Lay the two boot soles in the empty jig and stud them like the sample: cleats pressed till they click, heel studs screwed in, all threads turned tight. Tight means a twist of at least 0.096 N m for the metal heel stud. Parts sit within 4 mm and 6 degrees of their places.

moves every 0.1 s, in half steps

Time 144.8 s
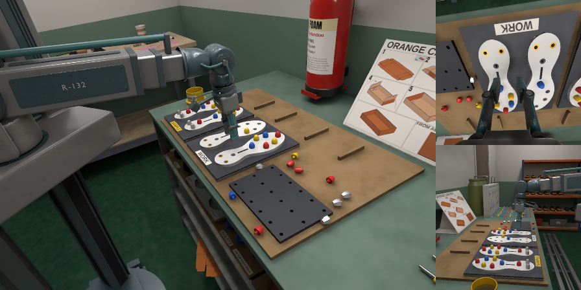C533 R497606429505600503462499592031e472547420

R489498374498512499500
R489502374498514499500
R488508375498514499500
R488512375497514501500
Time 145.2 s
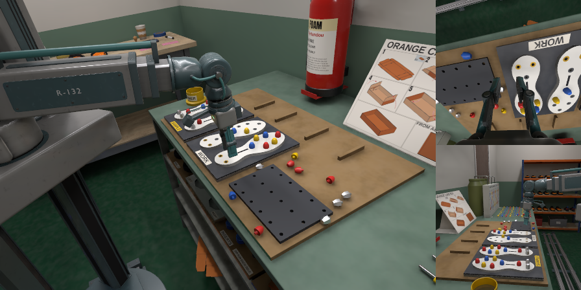C533 R495606407506600502469500595031e468547402

R487518377496514502500
R489526381498514503500
R490534395497514505500
R492538414497512508500
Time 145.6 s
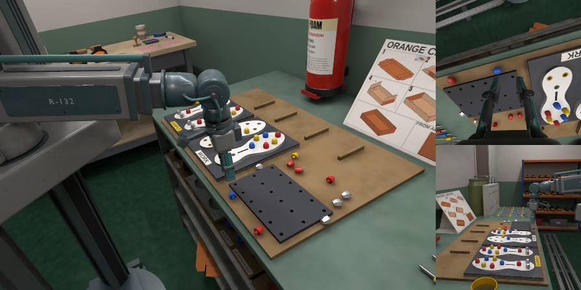C533 R493611388504600501477500597031e466550386

R496536445497508508500
R499532468498504506500
R499520487
R499510494
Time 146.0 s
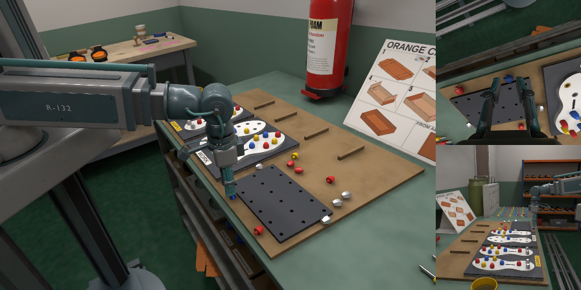C533 R492616382500600500480500598031e468554381

hold
hold
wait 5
R502516501499496502500
R502532501499494502500
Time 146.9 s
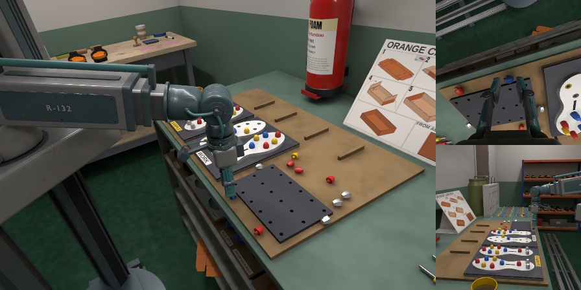C533 R492617382500600500479500598031e468555381

R502538501
R502532501
R500524500
R500516500
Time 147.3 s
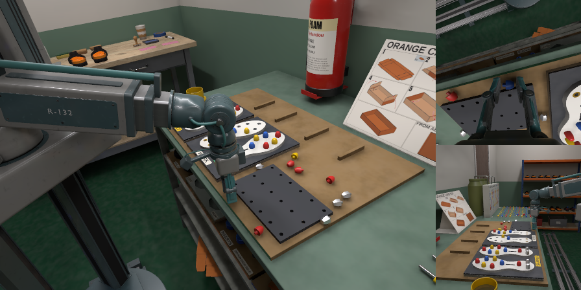C533 R493622382500600500477500597031e469560381

hold
R500504500
hold
R500500500500500500469
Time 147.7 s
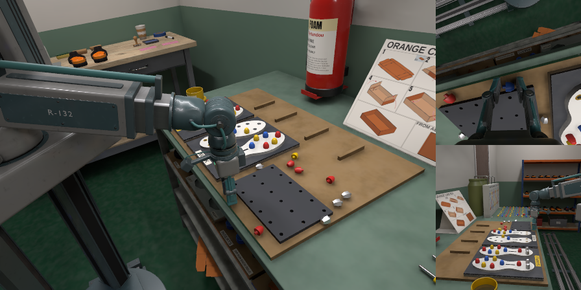C533 R493624382500600500477500597031e469561381

hold
R500500500
hold
hold
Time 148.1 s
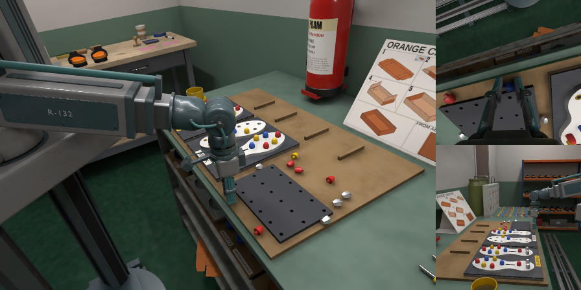C533 R493624382500600500477500597023e469561381

hold
hold
hold
R500494500
R502486501500498500500
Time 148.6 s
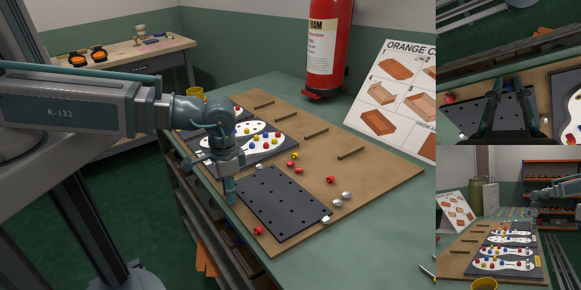C533 R493624382500600500477500597023e469560381

R512468503501492496500
R526454508501484491500
R551448514499472490500
R572452521499464490500
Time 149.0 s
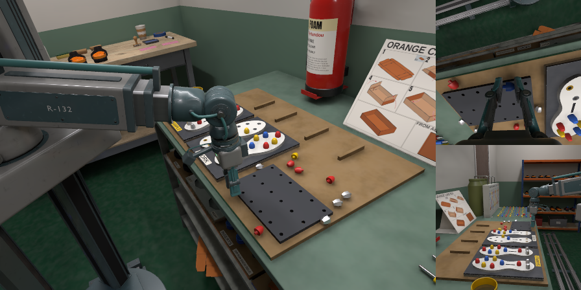C533 R496617383503600500469501595023e470555382

R591462526498458492500
R600472527499454494500
R601482528498454496500
R603488529498454496500
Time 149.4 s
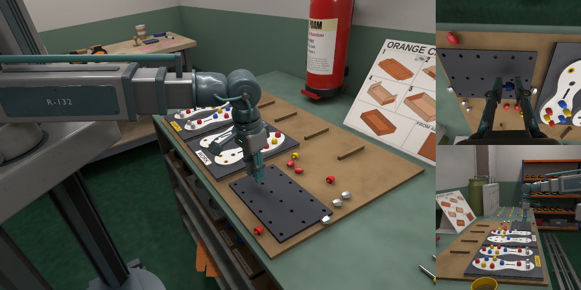C533 R513611388507600500446504584023e484551385

R605496530497454498500
R606500531497454501500
R607506529496454502500
R606512531498454503500
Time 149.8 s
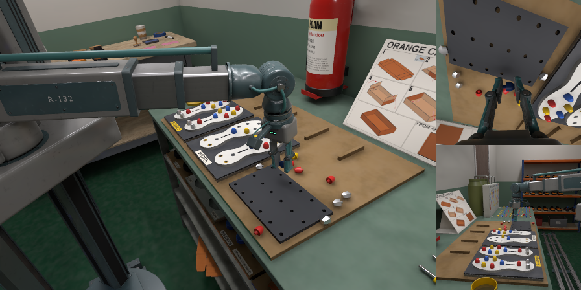C533 R531611393507600500425505566023e502551390

R603522529498454503500
R598530528498454503500
R589542525498458506500
R575550520497462508500
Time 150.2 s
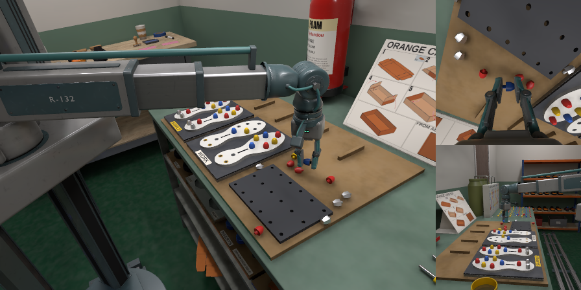C533 R548615398504600500410503543023e521555394

R551548514499474509500
R526540508
R509528504
R502518501499500502500
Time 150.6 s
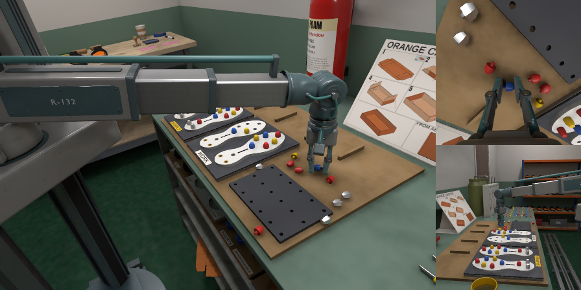C533 R555623399500600500405500532023e530562396

R500510500
R500504500500500500511
R500504500500500500500
hold
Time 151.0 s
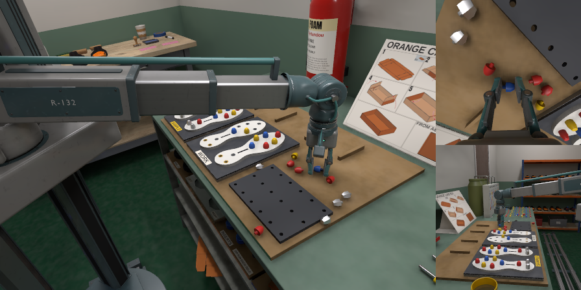C533 R555624399500600500405500532031e530563396

hold
hold
hold
R500490500
R500480500498498499500
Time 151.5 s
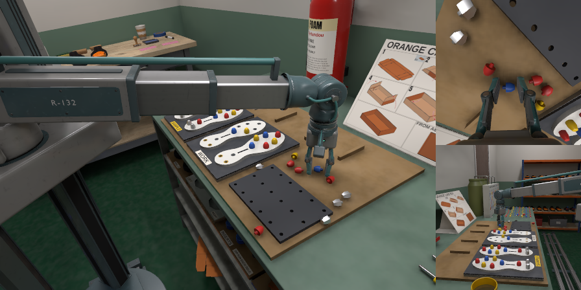C533 R555624399499600500405500532034e530563397

R500468500494492491500
R501462498487486484500
R501460498479476477500
R503460499471468471497
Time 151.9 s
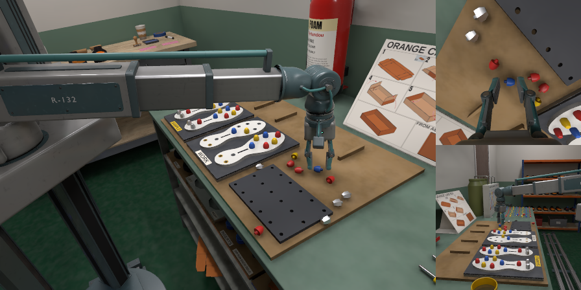C533 R555618399507600494404509525034e526558399

R503462499466462468500
R503462499464458467500
R501462498463456469500
R500462500462456470500
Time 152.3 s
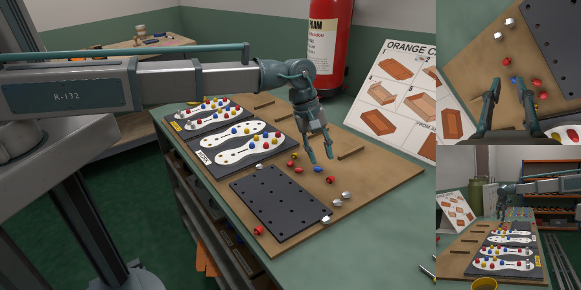C533 R555611399529593478404529498031e515555407

R499462502459456471500
R498460503458454473500
R496462507457452474500
R492468509455450478500
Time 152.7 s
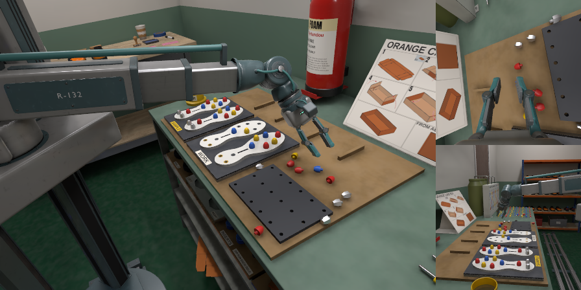C533 R555605399548582468413539469031e502556411

R488490511450448482500
R488514511446444484500
R492536509443442489500
R494544506441440492500
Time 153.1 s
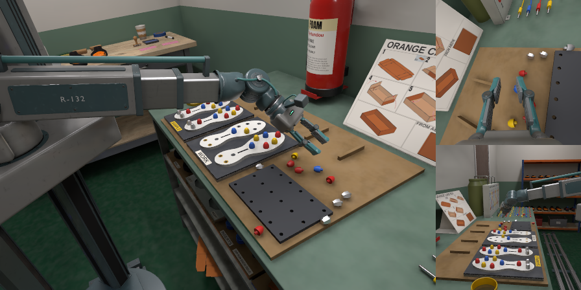C533 R553605401569563465437530428031e491564414

R497548505439440494500
R497548505443442496500
R498544503460460500500
R499536502
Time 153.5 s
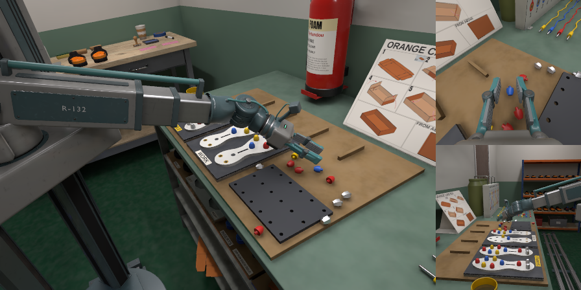C533 R553613402581550471465503406031e484577411

R500522500493494503500
R500512500499498502500
hold
hold
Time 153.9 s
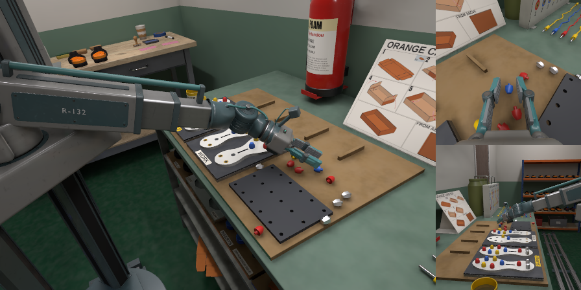C533 R553616402582550472468499405031e484579411

hold
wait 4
R500516500500502500500
R501530498501504498500
R501536498
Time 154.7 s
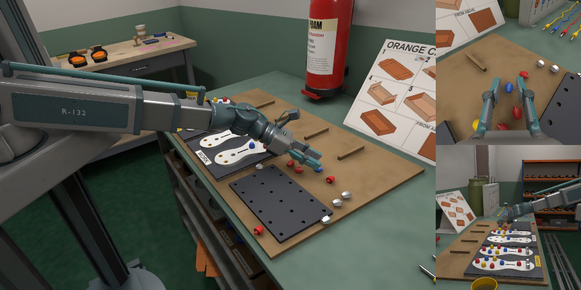C533 R553618402582550471467500406031e484581411

R500532500
R500524500
R500518500
hold
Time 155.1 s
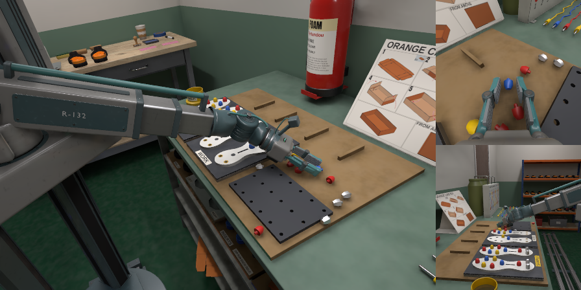C533 R553623402582550471466500406031e484585412

hold
hold
R500502500500500500469
hold
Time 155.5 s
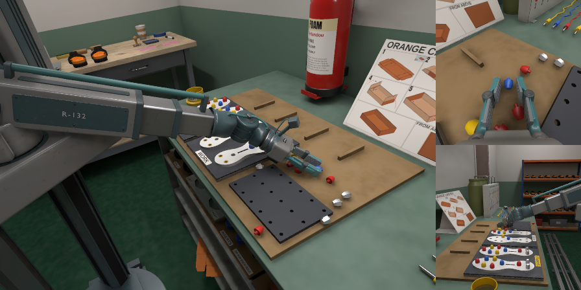C533 R553623402582550471466500406030e484586412

hold
hold
hold
hold
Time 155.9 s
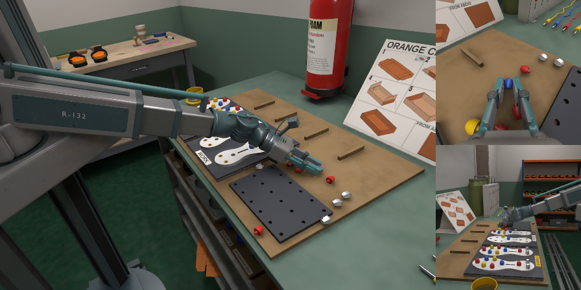C533 R553623402582549471466500406017e484586412

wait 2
R500496500
R501488503504502501500
R504470512518510495500
R508456524534520489500
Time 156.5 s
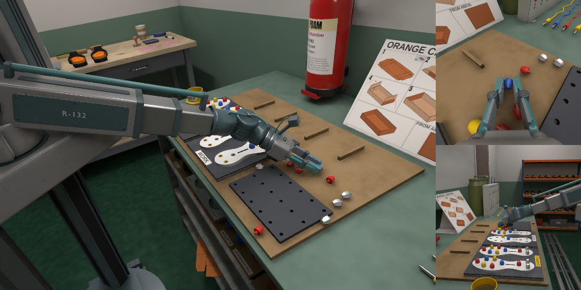C533 R553622402582550471465503407017e484584412

R511450545559534483500
R513454564578544479500
R510462580591552478500
R503470588592554479500
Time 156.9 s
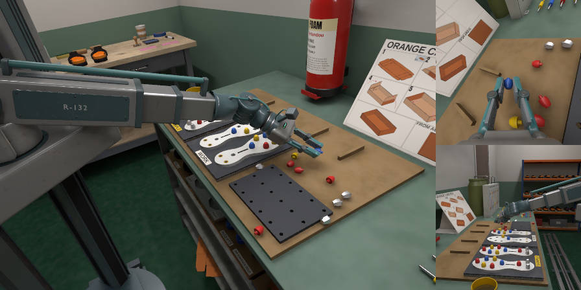C533 R555614412581553473447543427017e487576419

R491478590595556483500
R481482591593556486500
R471486588592558491500
R462490587591558492500
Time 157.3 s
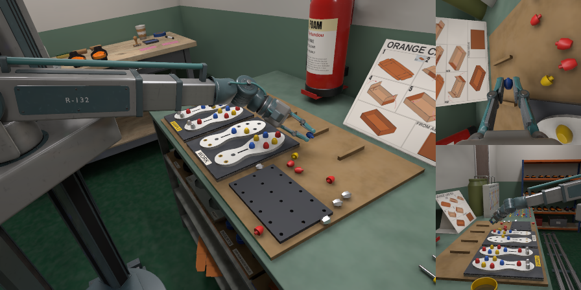C533 R552610428577559477437575481017e487570430

R454494582589560496500
R445498577587562499500
R440500573585564501500
R435502567583566504500
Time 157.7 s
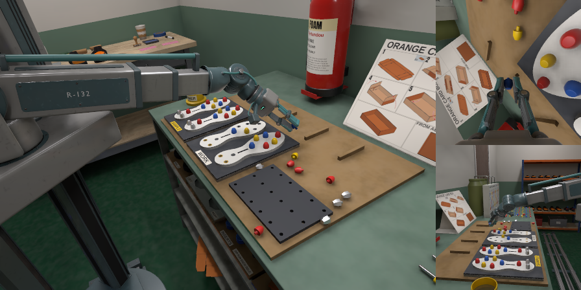C533 R544609441571568483443570543017e482565439

R430504564579568506500
R426506559577570510500
R422508554575572513500
R421510548571574515500
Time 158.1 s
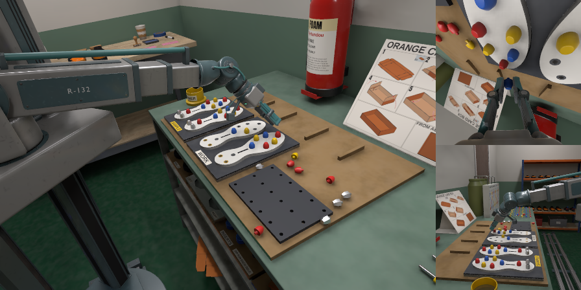C533 R531610452562578490469536588017e475561444

R422514542566572517500
R425518537556566517500
R442520527536544514500
R460518517518522509500
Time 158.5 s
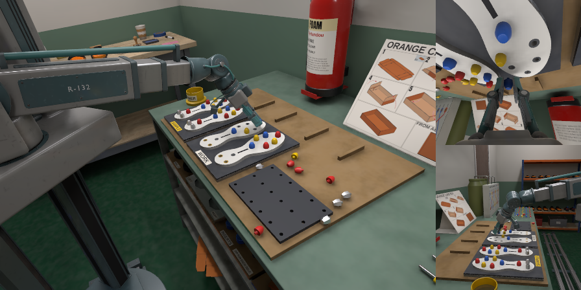C533 R518613458552585496504502600017e469559446

R478512507
R491506503
hold
hold
hold
R500500500
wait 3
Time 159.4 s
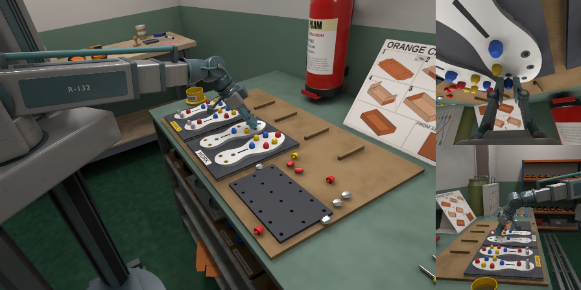C533 R516614460550587497507500600017e467560447

R500506500
R499510502
R499512502
R499510502
